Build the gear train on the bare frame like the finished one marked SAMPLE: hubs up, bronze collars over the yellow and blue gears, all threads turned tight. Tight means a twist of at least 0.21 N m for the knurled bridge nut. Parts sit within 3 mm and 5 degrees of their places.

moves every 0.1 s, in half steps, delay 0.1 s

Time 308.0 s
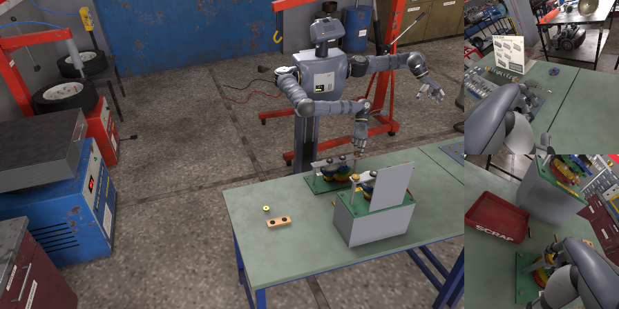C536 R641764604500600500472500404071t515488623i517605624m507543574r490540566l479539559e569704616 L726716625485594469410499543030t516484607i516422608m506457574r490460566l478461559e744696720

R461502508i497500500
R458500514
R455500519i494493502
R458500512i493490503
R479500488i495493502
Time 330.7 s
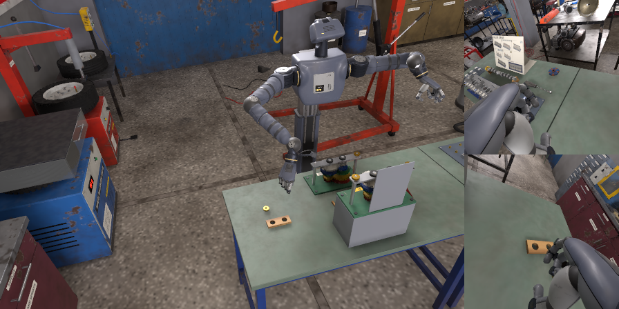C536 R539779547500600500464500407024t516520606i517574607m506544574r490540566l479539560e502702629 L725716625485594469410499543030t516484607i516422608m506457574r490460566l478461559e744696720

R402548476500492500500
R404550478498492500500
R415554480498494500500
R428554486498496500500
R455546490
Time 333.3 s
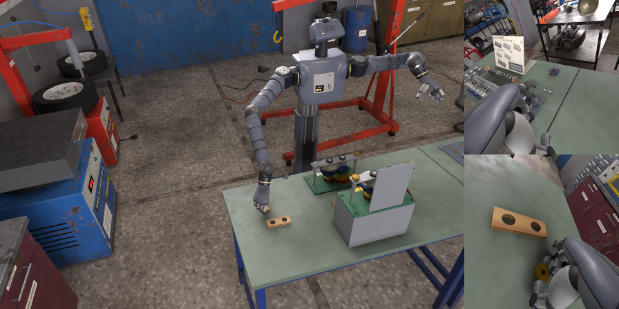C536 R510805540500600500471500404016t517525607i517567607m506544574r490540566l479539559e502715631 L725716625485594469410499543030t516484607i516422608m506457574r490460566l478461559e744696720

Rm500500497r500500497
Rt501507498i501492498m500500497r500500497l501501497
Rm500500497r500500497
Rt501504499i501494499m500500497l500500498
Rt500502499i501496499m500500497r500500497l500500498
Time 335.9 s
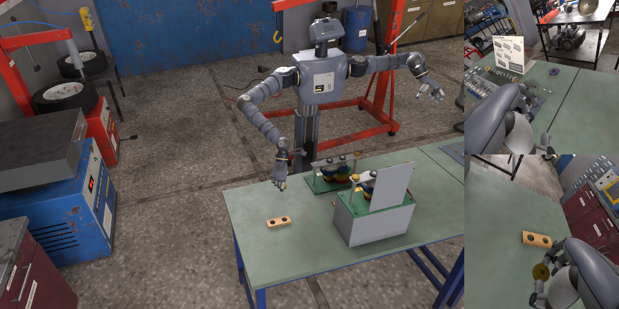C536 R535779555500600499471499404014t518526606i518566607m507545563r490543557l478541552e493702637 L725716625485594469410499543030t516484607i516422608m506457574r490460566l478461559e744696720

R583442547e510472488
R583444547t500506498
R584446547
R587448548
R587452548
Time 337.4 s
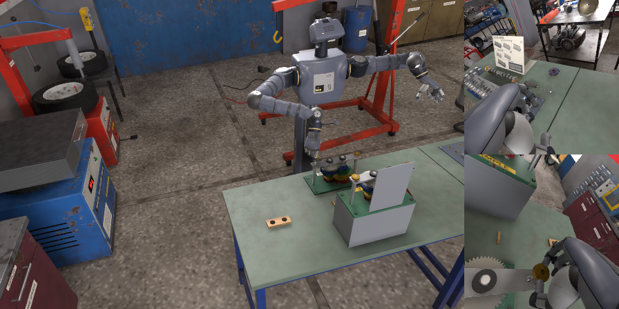C536 R576757579500600499472500404014t518527607i517566608m507545563r490543556l478541551e507693626 L725716625485594469410499543030t516484607i516422608m506457574r490460566l478461559e744696720

R496524501
R498522500t499503498i501493497r499500499
R498514500t499501499i501495498r499500500
Rm500500501l501500501
Rr500500501
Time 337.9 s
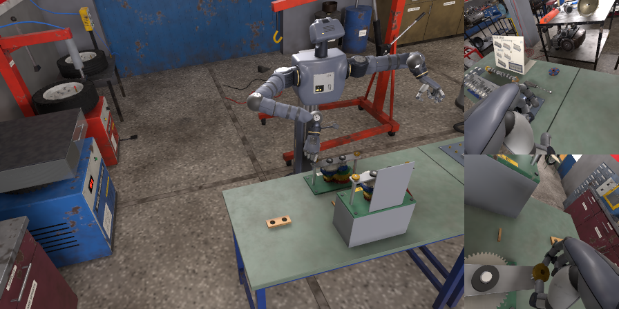C536 R576762579500600500472500404014t517526607i517566608m507545563r490543556l478541551e507696626 L725716625485594469410499543030t516484607i516422608m506457574r490460566l478461559e744696720

Rm500500502
hold
R500502502
R500506502
R500508502
R500508500
R500510500
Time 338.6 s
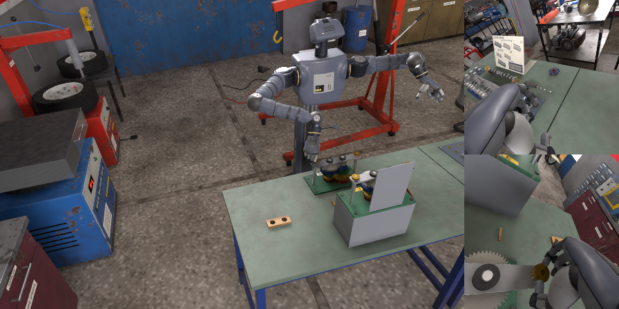C536 R576763579500600500472500404014t517526607i518566608m507545565r490543557l479541552e507696626 L725716625485594469410499543030t516484607i516422608m506457574r490460566l478461559e744696720

R500510500
R498508500
R498506500
R500504500
hold
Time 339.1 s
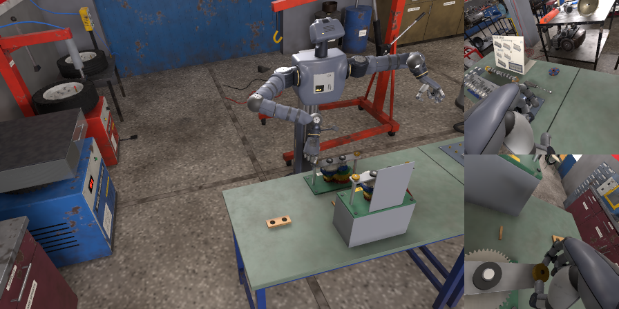C536 R576766579500600500472500404014t517526607i518566608m507545565r490543557l479541552e507698626 L725716625485594469410499543030t516484607i516422608m506457574r490460566l478461559e744696720

Rr500499501l500500501
hold
Rt500501500i501496499
Ri500499500r500501499
Rt500499500i500501500l500500499
Rt500497501i500502500
Rt500497499i500503499
Rt499496501i499504500
Rt498489502i498512501m500499504r500499502l501499503
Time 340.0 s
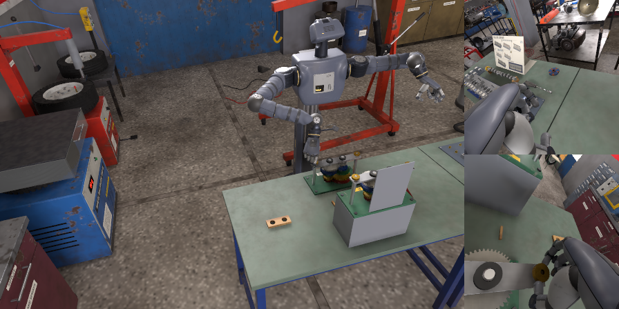C536 R576766579500600500472500404018t517524607i518568608m507545565r490543557l478541552e507698626 L725716625485594469410499543030t516484607i516422608m506457574r490460566l478461559e744696720

Rt498488510i498518514m500499507r500497504l500499503
Rt499482516i499521517m500499507r500499504
Rt498475513i500529510m500500505r500497504l501498503
Rt500478506i500518502r500498503l501498503
R505496513i500509499m500500502r500499503l501499503
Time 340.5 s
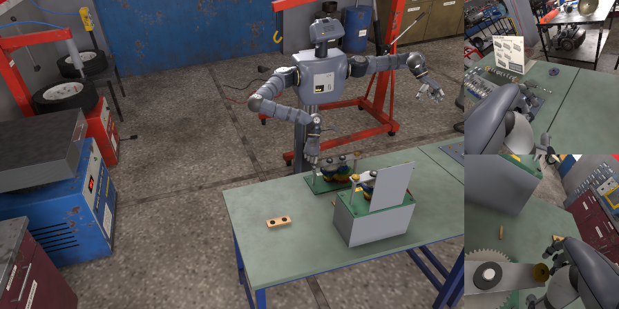C536 R576766579500600500472500404053t515502623i515596625m507544572r490541561l478540555e507698626 L725716625485594469410499543030t516484607i516422608m506457574r490460566l478461559e744696720

R515486538i500501500r500500502e509488496
R522484551t500498500l500500502
R517494546r500501502
R506504533
R492504522
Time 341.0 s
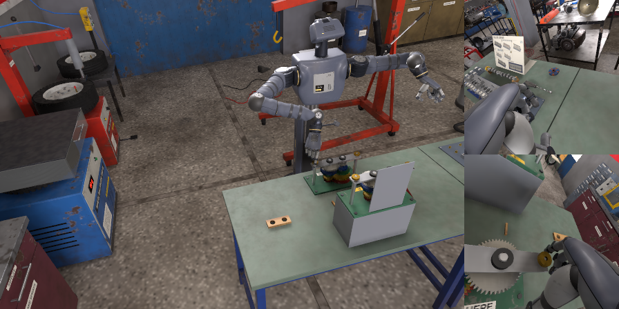C536 R579764588500600499472499404073t515488623i515607623m507544574r490539565l479538559e508696625 L725716625485594469410499543030t516484607i516422608m506457574r490460566l478461559e744696720

R486502523i499494503
R489498529i499491504
R498498533i499488505
R510498533i501488505
R521498524i503489504
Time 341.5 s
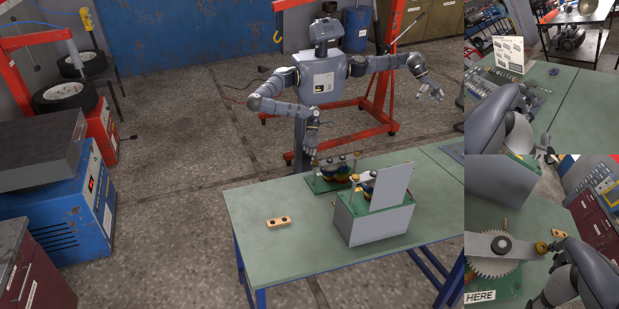C536 R577764594500600499471499404074t515488623i513610621m507544574r490540566l478538559e506696626 L725716625485594469410499543030t516484607i516422608m506457574r490460566l478461559e744696720

R531498512 L504502501
R533500502
R530502488i504500501
R519502480i500505499
R508502476i500506498 L498498498
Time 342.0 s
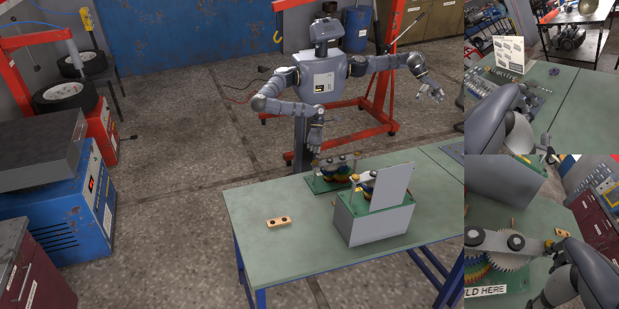C536 R584764596500600500472500404068t515488623i516599626m507544574r490540566l478538559e512697623 L726716625485594469410499543030t516484607i516422608m506457574r490460566l478461559e744696720

R497502472500500500500i499507498
R486504472i499510497
R475504478i498512496
R469504486i497512496 L497500496
R462502495i496510496
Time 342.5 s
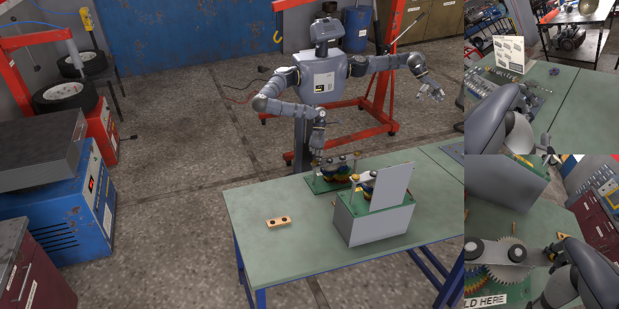C536 R584764591500600500473500404070t515488623i519602625m507544574r490540566l478538559e512697623 L726716625485594469410499543030t516484607i516422608m506457574r490460566l478461559e744696720

R465502509 L494498501
R474500521i495499500
R485498527i495495502
R497498529i496492503
R510498529i499491504
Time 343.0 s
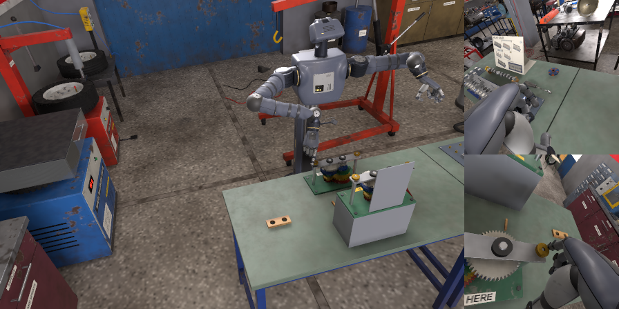C536 R577764592500600499472499404076t515488623i514614620m507544574r490540566l478538559e506697626 L725716625485594469410499543030t516484607i516422608m506457574r490460566l478461559e744696720

R521498522i501491504 L502500502
R529498513i502492503 L502500502
R531498502
R531500490i504498501
R522502477i503501500
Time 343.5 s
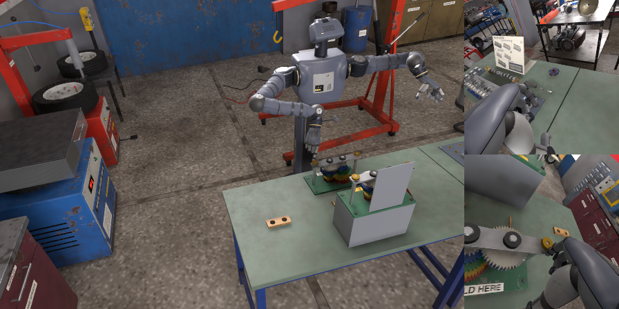C536 R582763597500600500471500404069t515488623i512602624m507544574r490540566l478538559e510697624 L725716625485594469410500543030t516484607i516422608m506457574r490460566l478461559e744696720

R511502471i503504500
R497502472i503507499
R482504473i503510497 L496498499
R473504479i501510496 L495500497
R469504486i499509496
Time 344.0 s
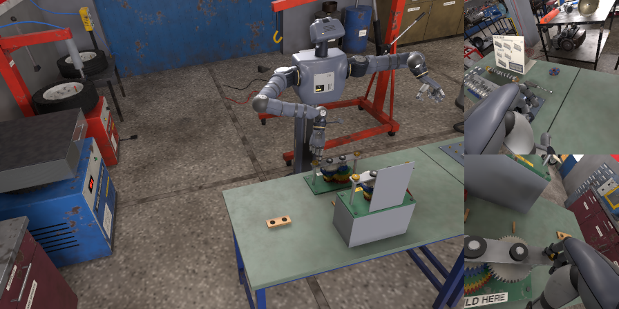C536 R585764591500600500473500404069t515488623i518600626m507544574r490540566l478538559e513697623 L726716626485594469410499543030t516484607i516422608m506457574r490460566l478461559e744696720

R467502496i496510495
R463502509i493510495
R465502519 L494496501
R476502531i491500499
R491500536i494495501e496492503
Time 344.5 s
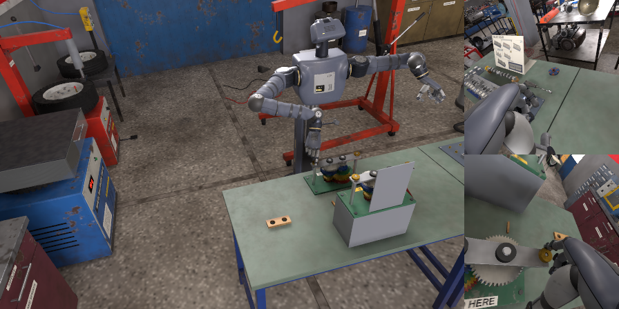C536 R579764590500600499473499404076t515488623i519614620m507544574r490540566l478538559e507697626 L726716625485594470410499543030t516484607i516422608m506457574r490460566l478461559e744696720

R508498533i497493502e507496497
R523498524i499494502e516502489 L507502503
R531498512i500498501e526504487
R529498501e529500482
R524502489i501504499e528500486
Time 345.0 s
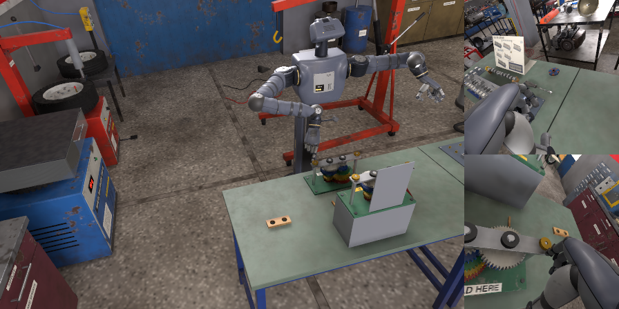C536 R581763597500600500472499404070t515488623i511602624m507544574r490540566l478538559e509697625 L726716625485594469410499543030t516484607i516422608m506457574r490460566l478461559e744696720

R518502478i502505498
R511502471i502507498
R500502467i503510497
R486504468i503514496
R473506475i503516495
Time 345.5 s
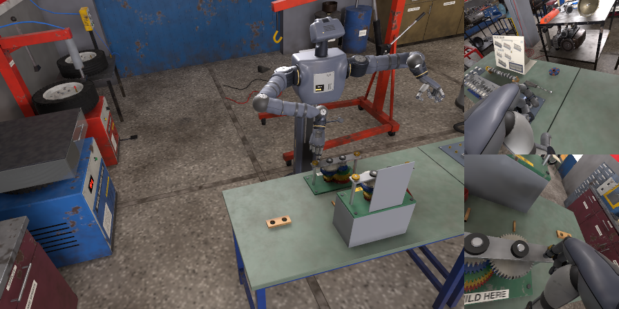C536 R586764593500600500472500404067t515488623i514596626m507544574r490540566l478538559e514697622 L726716626485594469410499543030t516484607i516422608m506457574r490460566l478461559e744696720

R464504485i500513495 L493498497
R463502497i499508496
R467500510
R476500521i498499500
R485500527i497497501
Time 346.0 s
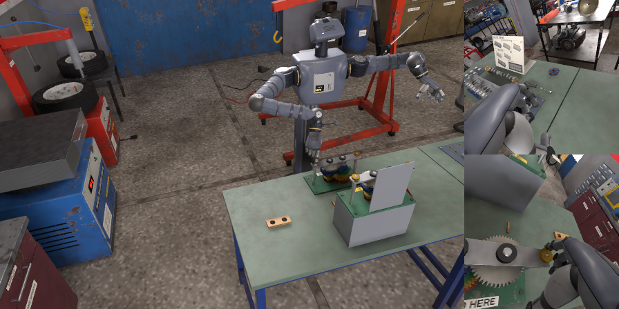C536 R579764590500600499473499404076t515488623i519614620m507544574r490540566l478538559e508696625 L725716625485594469410499543030t516484607i516422608m506457574r490460566l478461559e744696720

R497500529i497494503
R508498531i497492503 L502500502
R521498526i499491504 L505500503
R530498517i501490504
R533500504i503491504
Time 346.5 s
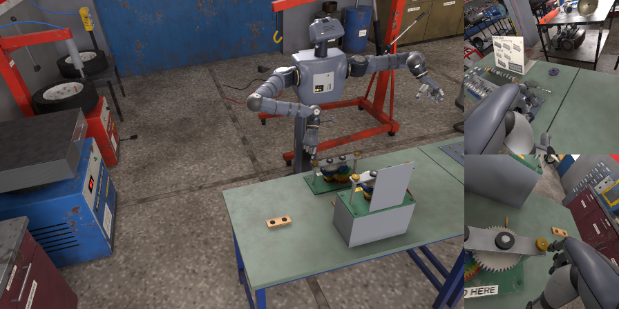C536 R578763596500600499471499404074t515488623i511611621m507544574r490540566l478538559e507697626 L725716625485594469410500543030t516484607i516422608m506457574r490460566l478461559e744696720

R535500491i505493503
R530506478i506497502
R514506469i504501500
R496504470i503504499 L498500498
R483502477i501506498
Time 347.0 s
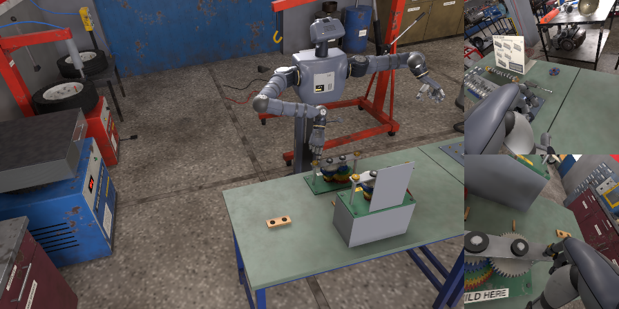C536 R586764593500600500472500404068t515488623i516598626m507544574r490540566l478538559e513697622 L726716625485594469410499543030t516484607i516422608m506457574r490460566l478461559e744696721

R474502483i500508497 L494498499
R468504484i499510497
R467504488
L496498499
R486500503i495499500
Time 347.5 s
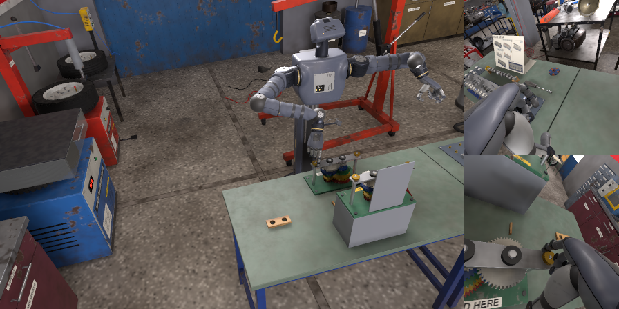C536 R581764589500600500473500404072t515488623i521606624m507544574r490540566l478538559e509697624 L726716625485594469410499543030t516484607i516422608m506457574r490460566l478461559e744696720

Ri496496501
R499500504i495494502
Ri495492502 L502500502
R501502504i495491502 L503500504
R499502506i496490502
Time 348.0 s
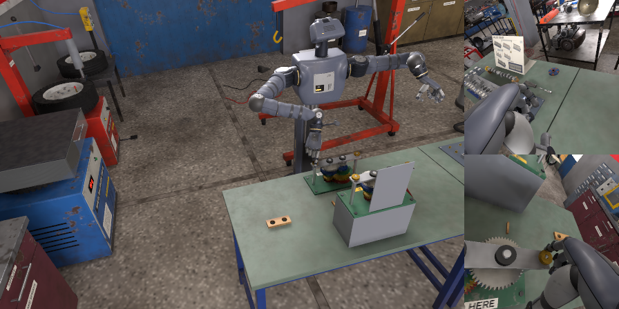C536 R580764588500600499472499404073t515488623i516608623m507544574r490540566l478538559e509697625 L725716625485594469410499543030t516484607i516422608m506457574r490460566l478461559e744696720

R498502513i497490502
R500502518i498488503 L498498502
R492500524i499485504
R481498528i500483505
R470498526i501482505
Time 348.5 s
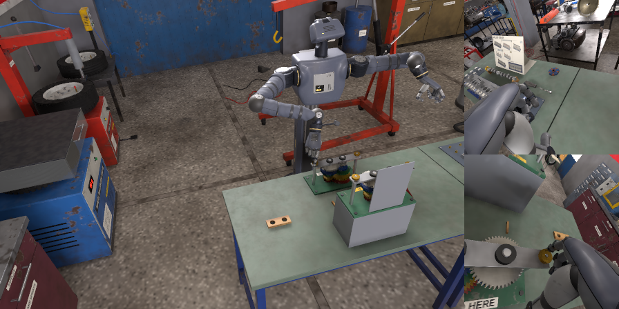C536 R579764589500600499472499404073t515488623i513609622m507544574r490540566l478538559e508697625 L725716625485594470410499543030t516484607i516422608m506457574r490460566l478461559e744696720

R467498519
R478498494
R497500466i502509499
R526502458i501512498
R553502469i501512497 L499502496
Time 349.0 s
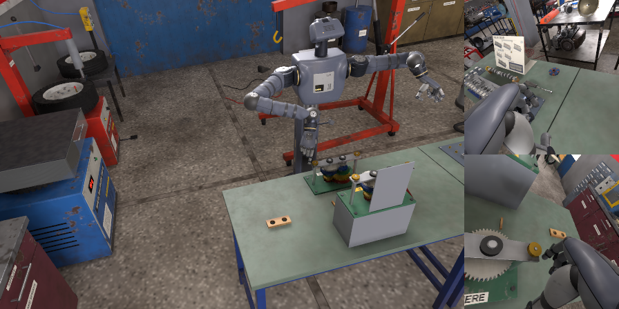C536 R574764589500600499472500404065t515488623i514593627m507544574r490540566l478538559e503697628 L725716626485594469410499543030t516484607i516422608m506457574r490460566l478461559e744696720

R562500496e561494466
R557498521e552498472
R526498530e522498490
R490502524e491504504
R468502512e472502516
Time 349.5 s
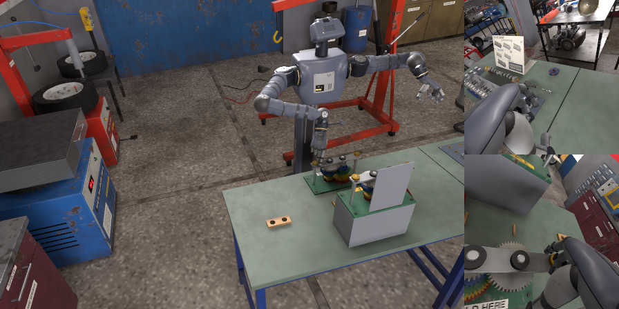C536 R586764589500600500472500404071t515488623i515605624m507544574r490540566l478538559e515696621 L726716625485594469410499543030t516484607i516422608m506457574r490460566l478461559e744696720

R462504503
R458504506i497500500
R458500516i494497501
R457500521i493492503 L494496503
R458500516i495488504
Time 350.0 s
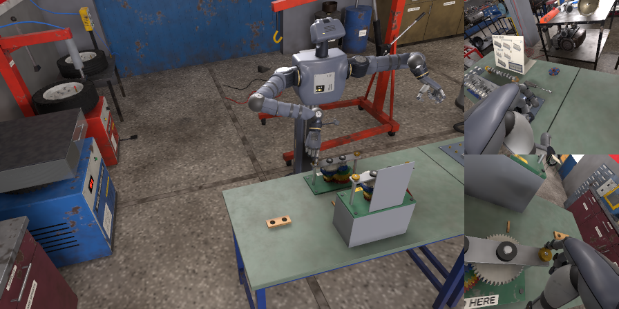C536 R579764591500600499473499404076t515488623i519614620m507544574r490540566l478538559e507696626 L726716625485594470410499543030t516484607i516422608m506457574r490460566l478461559e744696720

R478498490i497492503
R501498465i500501500
R533500459i501505499 L506502499
R555502469 L504502499
R562500494
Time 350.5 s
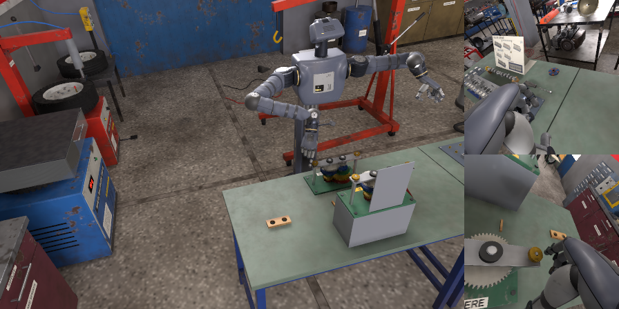C536 R576764587500600500472500404071t515488623i514604624m507544574r490540566l478538559e505696627 L725716625485594469410499543030t516484607i516422608m506457574r490460566l478461559e744696720

R557498521
R526500530
R490502522
R468502512
R462502505 L496498499
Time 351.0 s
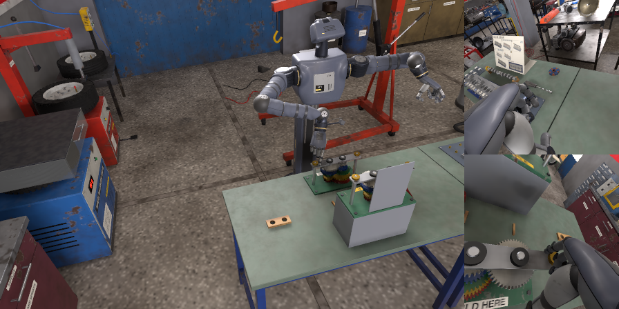C536 R585764590500600500472500404072t515488623i515606624m507544574r490540566l478538559e514697622 L726716625485594469410499543030t516484607i516422608m506457574r490460566l478461559e744696720

R458502506i497500500
R456502513i493498500
R455500519i492493502
R456500517i493488504 L494496503
R476498492
